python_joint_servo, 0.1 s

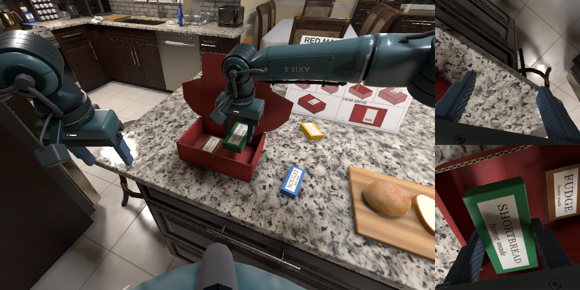R joints 107 17 -108 84 -82 79 -91, 527 -60 1016, 16 -7 -99, 42 91 0, 53. L joints 102 62 -86 127 -86 94 -114, 383 230 1065, 18 0 -98, 0 100 0, 71. Torso joints 414. Base. Head 0 42. Camera 113 1 1349, 74 0 -67, 0 -100 0
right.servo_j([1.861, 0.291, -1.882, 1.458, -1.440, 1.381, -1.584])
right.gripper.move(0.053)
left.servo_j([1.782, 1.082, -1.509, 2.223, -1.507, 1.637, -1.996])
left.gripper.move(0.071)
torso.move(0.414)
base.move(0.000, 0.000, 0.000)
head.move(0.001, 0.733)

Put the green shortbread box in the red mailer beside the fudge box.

right.servo_j([1.792, 0.278, -1.915, 1.434, -1.497, 1.320, -1.583])
right.gripper.move(0.043)
left.servo_j([1.781, 1.083, -1.509, 2.223, -1.507, 1.636, -1.997])
base.move(0.000, 0.000, 0.001)
